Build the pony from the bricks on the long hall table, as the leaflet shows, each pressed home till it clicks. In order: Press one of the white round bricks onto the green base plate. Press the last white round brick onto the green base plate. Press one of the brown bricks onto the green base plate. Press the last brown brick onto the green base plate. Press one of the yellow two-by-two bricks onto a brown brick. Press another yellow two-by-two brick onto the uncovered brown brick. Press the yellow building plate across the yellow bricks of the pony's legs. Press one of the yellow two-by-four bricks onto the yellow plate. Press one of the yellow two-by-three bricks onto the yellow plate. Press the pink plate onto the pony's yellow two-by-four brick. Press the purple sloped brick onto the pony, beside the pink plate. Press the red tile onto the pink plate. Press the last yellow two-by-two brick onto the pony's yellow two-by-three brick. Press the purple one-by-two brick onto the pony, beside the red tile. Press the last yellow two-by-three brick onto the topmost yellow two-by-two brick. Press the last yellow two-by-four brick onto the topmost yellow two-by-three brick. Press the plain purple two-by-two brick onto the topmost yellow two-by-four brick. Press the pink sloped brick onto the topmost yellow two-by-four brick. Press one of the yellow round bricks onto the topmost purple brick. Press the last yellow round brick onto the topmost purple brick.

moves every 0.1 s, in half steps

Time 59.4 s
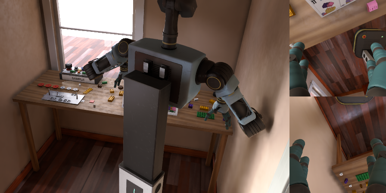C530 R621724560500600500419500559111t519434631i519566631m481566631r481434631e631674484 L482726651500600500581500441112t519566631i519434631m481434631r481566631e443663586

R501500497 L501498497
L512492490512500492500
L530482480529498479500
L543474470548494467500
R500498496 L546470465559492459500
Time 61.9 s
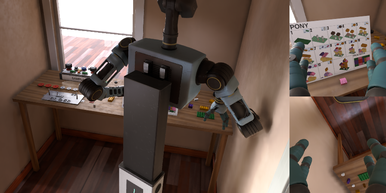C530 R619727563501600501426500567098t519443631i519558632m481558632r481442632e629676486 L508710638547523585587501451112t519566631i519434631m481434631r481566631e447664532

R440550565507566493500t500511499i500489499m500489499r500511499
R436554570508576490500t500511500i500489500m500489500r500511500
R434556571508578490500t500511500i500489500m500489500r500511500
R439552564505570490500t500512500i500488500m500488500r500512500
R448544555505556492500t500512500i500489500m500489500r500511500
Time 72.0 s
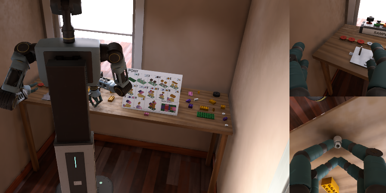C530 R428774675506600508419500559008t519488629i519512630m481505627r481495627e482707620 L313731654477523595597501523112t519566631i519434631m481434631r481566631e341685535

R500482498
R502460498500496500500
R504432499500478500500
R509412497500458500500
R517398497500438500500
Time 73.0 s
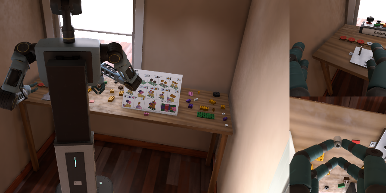C530 R435744674499599510400500498008t519488629i519512630m481505627r481495627e499699626 L313731654477523595597501523112t519566631i519434631m481434631r481566631e341685535

R579422487500412500500
R585426486498416500500
R579428487498426500500
R564434491498440500500
R539454494498462500500
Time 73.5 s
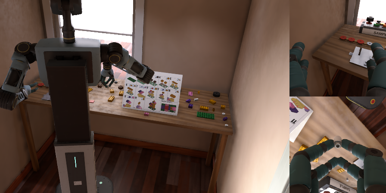C530 R450730672495599509414500449008t519488629i519512630m481505627r481495627e517686626 L313731654477523595597501523112t519566631i519434631m481434631r481566631e341685535

hold
R507490497
hold
hold
hold
B501499498
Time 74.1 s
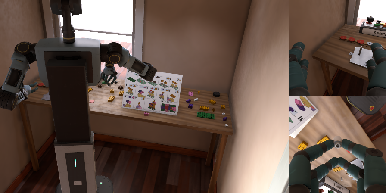C530 R453726671494600508421500439008t519488629i519512630m481505627r481495627e520683626 L313731654477523595597501523112t519566631i519434631m481434631r481566631e341685535

B505496491
B511491480
B517486470
B522481460
B526477451
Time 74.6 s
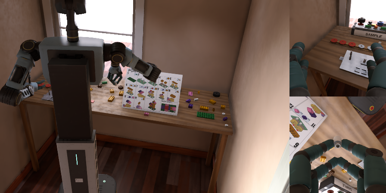C530 R466725674495600508416500446008t519488629i519512630m481505627r481495627e529683624 L325731669486523596599501515112t519566631i519434631m481434631r481566631e342685548

B530473443
B533469437
B536466431
B539464426
B540463423
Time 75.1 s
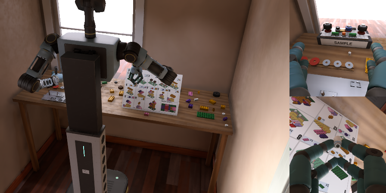C530 R500726678497600509406500465008t519488629i519512630m481505627r481495627e553683613 L362731704507523597600501493112t519566631i519434631m481434631r481566631e354685586

B541462421
Rt500526485i500458467 B541461421
B541461422
B539463424
B538465427
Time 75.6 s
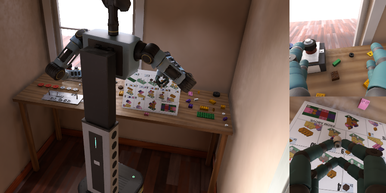C530 R552726670499600510400500497008t519488629i519512630m481505627r481495627e578683593 L428731738538523590592501461112t519566631i519434631m481434631r481566631e380685626

B535468432
B532471439
B528474446
R496498498 B525478455
B520483464
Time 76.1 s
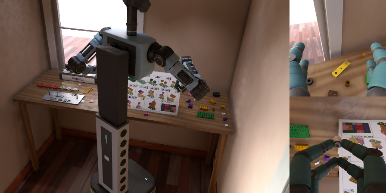C530 R581726655501600510402500518008t519488629i519512630m481505627r481495627e592683574 L475731748555523580582501443112t519566631i519434631m481434631r481566631e406685650

B515488473
B509492483
B504497493
hold
hold
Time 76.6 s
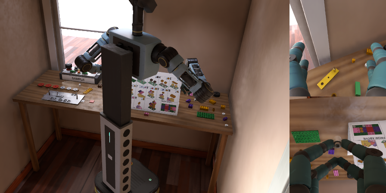C530 R591726649502600510403500525008t519488629i519512630m481505627r481495627e595683569 L491731749561523576578501437112t519566631i519434631m481434631r481566631e413685655

hold
hold
hold
hold
hold
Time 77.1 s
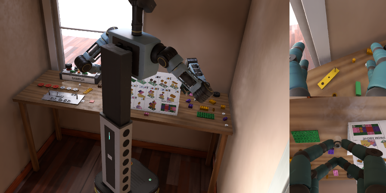C530 R591726649502600510403500525008t519488629i519512630m481505627r481495627e595683569 L491731749561523576578501437112t519566631i519434631m481434631r481566631e413685655

hold
R514510501
R532524503
R561536506
R583542510
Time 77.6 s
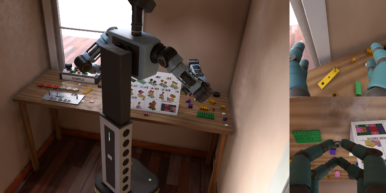C530 R595729650502600509403500525008t519488629i519512630m481505627r481495627e595682569 L491731749561523576578501437112t519566631i519434631m481434631r481566631e413685655

R606544511
R620546511
R626552512
R624562513
R611578511
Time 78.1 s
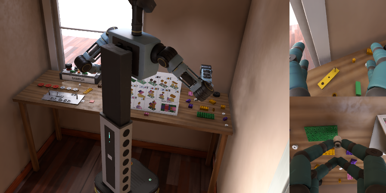C530 R619739653501600509403499525008t519488629i519512630m481505627r481495627e597683574 L491731749561523576578501437112t519566631i519434631m481434631r481566631e413685655

R594596511
R572612507
R551622505
R531614501
R517598501
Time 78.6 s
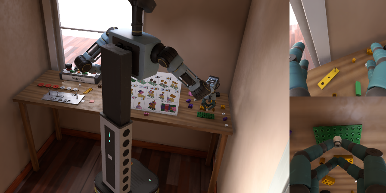C530 R634761654501600509403499525008t519488629i519512630m481505627r481495627e595688585 L491731749561523576578501437112t519566631i519434631m481434631r481566631e413685655

R507564499
R500534500
hold
hold
R499500499
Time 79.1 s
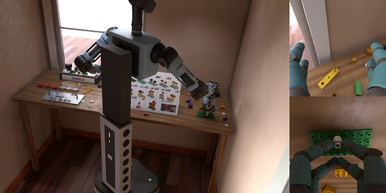C530 R635770654502600510403499525008t519488629i519512630m481505627r481495627e594690589 L491731749561523576578501437112t519566631i519434631m481434631r481566631e413685655

hold
hold
Ri500458465
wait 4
R497498500
hold
hold
R497502494501500501500
R498504489
R499506490
R497506494501500501500
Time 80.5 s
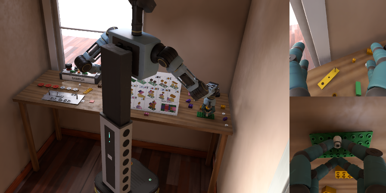C530 R634770653502599510403499525008t519488629i519512630m481505627r481495627e593690588 L491731750561523576578501437112t519566631i519434631m481434631r481566631e413685655

R499506499
R499504501
R499504501
hold
R499502499
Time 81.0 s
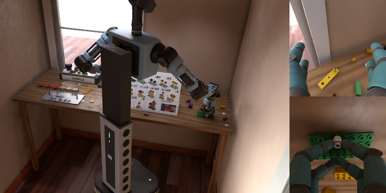C530 R634772653501599510403498525008t519488629i519512630m481505627r481495627e593691588 L491731750561523576578501437112t519566631i519434631m481434631r481566631e413685655

hold
hold
hold
R499498499
R500496500
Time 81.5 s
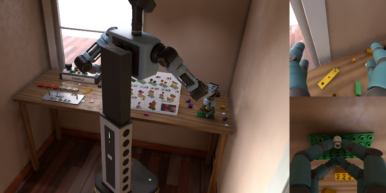C530 R634772653501599510403498525008t519488629i519512630m481505627r481495627e593691588 L491731750561523576578501437112t519566631i519434631m481434631r481566631e413685655

R500494500
R500494500
hold
hold
R499502499
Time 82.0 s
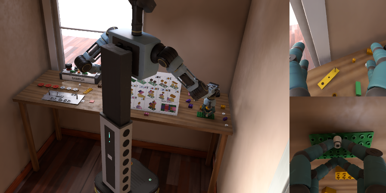C530 R635771654501599510403498525008t519488629i519512630m481505627r481495627e593690588 L491731750561523576578501437112t519566631i519434631m481434631r481566631e413685655

R499504499
R499506499
R499506499
hold
hold
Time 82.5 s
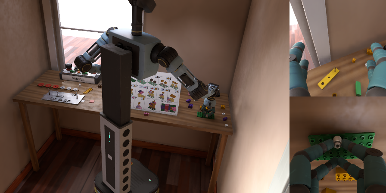C530 R635772653501599510403498525008t519488629i519512630m481505627r481495627e593691589 L491731749561523576578501437112t519566631i519434631m481434631r481566631e413685655

hold
hold
R499504499
R499506499
Rt500526486
R497506500
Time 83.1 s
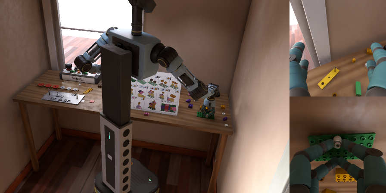C530 R635773653501599510403498525008t519487629i519512630m481505627r481495627e593691589 L491731750561523576578501437112t519566631i519434631m481434631r481566631e413685655

hold
R499504499
R499504499
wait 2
R499500499t500520490i500466476m500474481r500526481
Rt500507497i500487494m500490495r500510495
Rt500499500i500501500m500501500r500499500
R499498499t500497500i500503500m500503500r500497500
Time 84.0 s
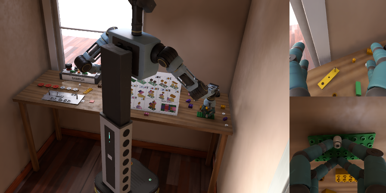C530 R635773653501599510403498525012t519486629i519514630m481507628r481493628e593691589 L491731750561523576578501437112t519566631i519434631m481434631r481566631e413685655

R499484499t500495500i500504500m500505500r500495500
R497468500500498500500t500492501i500507501m500511502r500489502
R497444500500492500500i500507501m500512503r500488503
R494422500500484500500t500497501m500510503r500490503
R490396501500470500500t500499501m500507502r500493502
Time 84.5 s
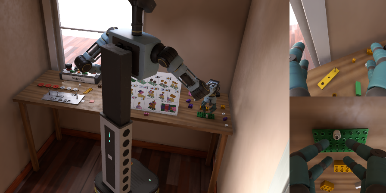C530 R634765654501599510402499522027t519478630i519521631m481518630r481482630e595689586 L491731750561523576578501437112t519566631i519434631m481434631r481566631e413685655

R484378501500456500500
R477366502500444500500
R469362505500438500500
R459362508500432500500m500501500r500499500
R447368511500428500500
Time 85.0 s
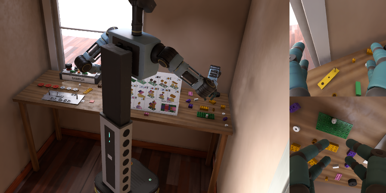C530 R629737655498599510402500480028t519478631i519522631m481522631r481478631e600681579 L491731749561523576578501437112t519566631i519434631m481434631r481566631e413685655

R432376514500426500500
R419384515500426500500
R405394518499428501500
R396402520499430501500
R393406523500434500500e517480533
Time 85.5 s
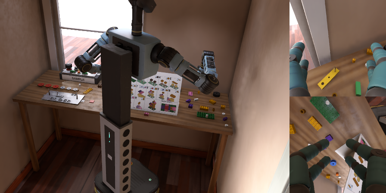C530 R611714659494600508424500435028t519478631i519522631m481522631r481478631e604675580 L491731749561523576578501437112t519566631i519434631m481434631r481566631e413685655

R397408522500440500500e524462535
R413412518500450500500e528448534
R432424512499462501500e527444529
R457448507499476501500e520456522
Re511476512
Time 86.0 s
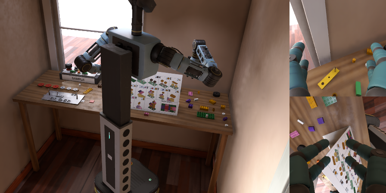C530 R597700662493600506445501416028t519478631i519522631m481522631r481478631e608666586 L491731750561523576578501437112t519566631i519434631m481434631r481566631e413685655

R492488500500494503500
hold
hold
hold
B500501502
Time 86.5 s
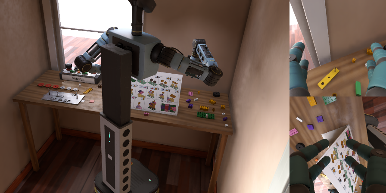C530 R596698662492600505447500415028t519478631i519522631m481522631r481478631e609665586 L491731749561523576578501437112t519566631i519434631m481434631r481566631e413685655

B500503506
B501505513
B501508521
B501512528
B502515534
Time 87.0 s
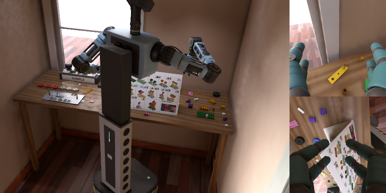C530 R592699671491599505452500412028t519478631i519522631m481522631r481478631e609665596 L482731752556523579581501442112t519566631i519434631m481434631r481566631e409685653

R494498502 B502517541
B502520547
B502522553
B502524558
B502526563
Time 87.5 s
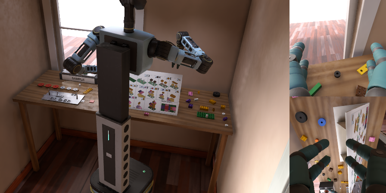C530 R574699697491600503470500405028t519478631i519522631m481522631r481478631e604665627 L450731757541523588591501458112t519566631i519434631m481434631r481566631e398685646

B502529567
B502530572
B502531575
B502533578
B503534580
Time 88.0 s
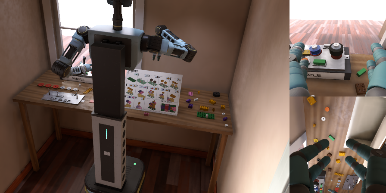C530 R534699732490600500500500400028t519478631i519522631m481522631r481478631e587665670 L399731751512523597599501488112t519566631i519434631m481434631r481566631e383685632

B503534582
B502535583
B502536584
B502535584
B502534583
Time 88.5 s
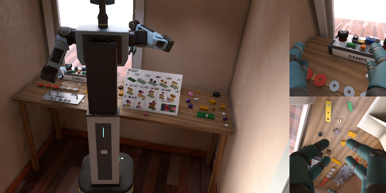C530 R484698754491600497531500405028t519478631i519522631m481522631r481478631e554665711 L349731729481523595598501519112t519566631i519434631m481434631r481566631e372684611

B502534581
B502534579
B502533577
B502531574
B502529570
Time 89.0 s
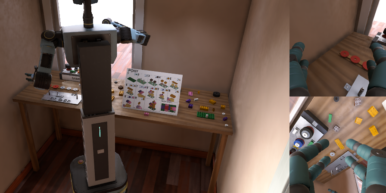C530 R433698758492600494558500418028t519478631i519522631m481522631r481478631e512665739 L312731696454523586588501547112t519566631i519434631m481434631r481566631e368685589

B502528566
B502526562
B502523557
B502521551
B502519545
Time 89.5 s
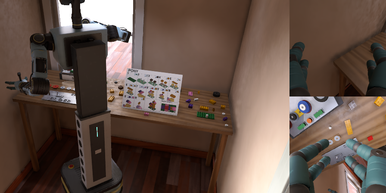C530 R396698752494600493574500433028t519478631i519522631m481522631r481478631e476665751 L291731665436523574576501565112t519566631i519434631m481434631r481566631e370685573

B502516539
B502513532
B501511525
B501508518
B501505512
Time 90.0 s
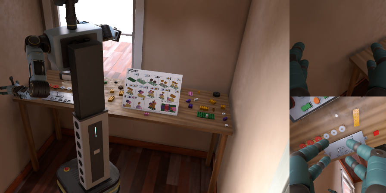C530 R380698747494600492581500441028t519478631i519522631m481522631r481478631e457665754 L284731649429523567569501572112t519566631i519434631m481434631r481566631e372685565

hold
hold
hold
hold
hold
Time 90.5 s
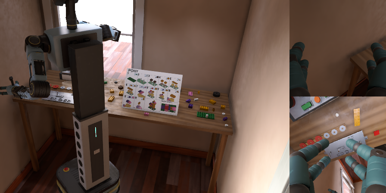C530 R380699747494600492581500441028t519478631i519522631m481522631r481478631e456665754 L284731649429523567569501573112t519566631i519434631m481434631r481566631e372685564

hold
R508526488
R519556479
R538580456
R554590438
